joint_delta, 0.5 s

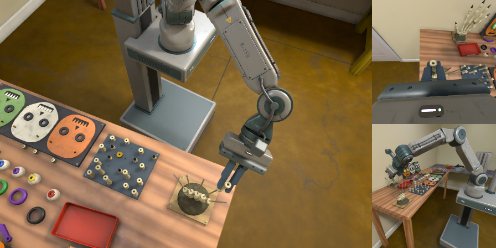R joints 54 36 22 80 -66 57 -105, 495 -529 262, -7 -72 -69, -97 -11 21, 11. Torso joints 489. Base. Camera 474 -728 871, -20 43 -88, 88 48 3

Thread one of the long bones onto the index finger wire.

R506524486564437451591489 B500500500
